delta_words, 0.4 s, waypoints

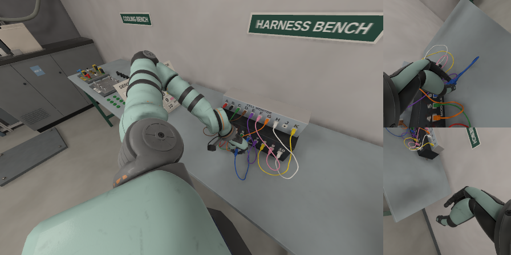R 512 224 -209, 24 97 -8, 30 0 95, 15, tips 13 20 104, 13 59 105, 5 36 62. L 158 471 296, 4 99 16, -96 -1 28, 1, tips 13 -30 104, 14 -49 105, 5 -38 52. Base. Head 62 44. Camera 577, -5 72 69, 100 6 0

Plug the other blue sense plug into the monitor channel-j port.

R right 0 open 1t500500500i500500500m500500500 L right 104 up 57 near 10 tipaway 2 cw 11 tipright 1 close 1t501488496i502512495m500500500 B500500499
